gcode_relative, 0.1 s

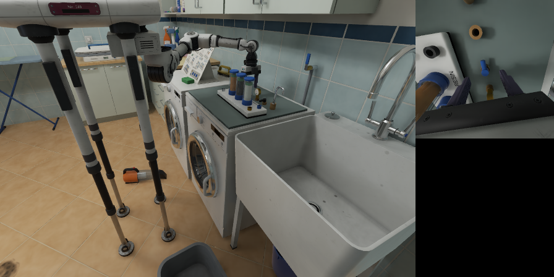R 770 -7 924, 0 -11 -99, 100 6 -1, 65. Base. Camera 78 -1023 1307, 31 78 -53, 93 -38 -1

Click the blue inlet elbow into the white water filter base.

G91 G1 X1.1 Y-0.9 Z-6.4 A-0.5 B0.0 C-0.9 S33.9
